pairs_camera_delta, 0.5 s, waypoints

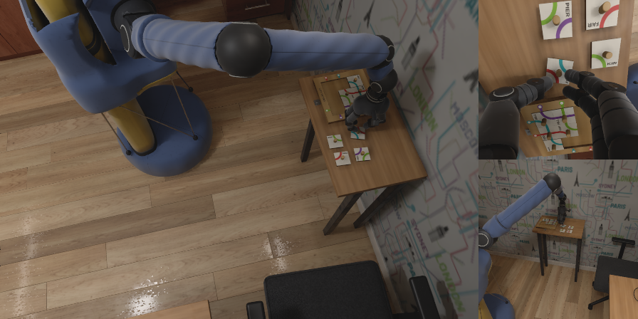R 431 -123 1304, 6 41 91, -100 -4 8, 17, tips 0 -20 176, 15 19 178, -15 19 178. Base. Camera 1994, -5 -40 -91

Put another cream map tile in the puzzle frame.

position x=+1 y=+9 z=+19 grip=-10 thumb thumb_x=+0 thumb_y=+4 thumb_z=+0 index index_x=+0 index_y=-5 index_z=+0 middle middle_x=+0 middle_y=-5 middle_z=+0 | base forward=+0 left=+0 turn_left=+0.1
